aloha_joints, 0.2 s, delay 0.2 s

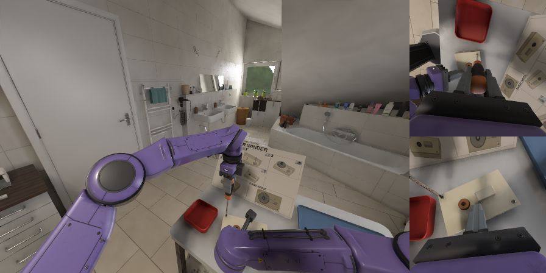R joints 101 21 74 116 17 113 80, 489 -42 56, 65 -21 -73, -31 -95 0, 0. L joints 125 3 59 58 100 107 80, 573 23 205, 0 0 -100, 94 -33 0, 29. Torso joints 686. Base. Camera 137 21 590, 90 21 -38, 23 -97 0
[2.176, 0.061, 1.021, 1.010, 1.746, 1.859, 1.399, 0.31, 1.760, 0.361, 1.284, 2.031, 0.300, 1.978, 1.388, 0.00, 0.686, 0.000, 0.000, 0.000]

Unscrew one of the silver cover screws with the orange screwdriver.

[2.202, 0.038, 0.948, 0.995, 1.833, 1.832, 2.497, 0.00, 1.741, 0.363, 1.281, 2.018, 0.309, 1.962, 1.384, 0.00, 0.684, 0.000, 0.000, 0.000]
